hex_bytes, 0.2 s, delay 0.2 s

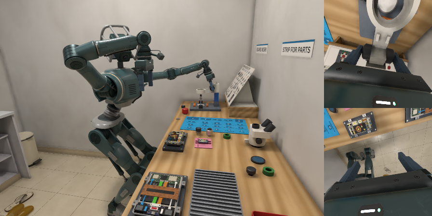R -80 152 877, 0 100 0, -27 0 -96, 110. L 405 308 1539, 30 95 -7, 20 1 98, 84. Base. Camera 484, -1 29 96, 100 5 0

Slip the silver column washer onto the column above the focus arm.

8008008008008008000008107F56E27F78007E4794800800800
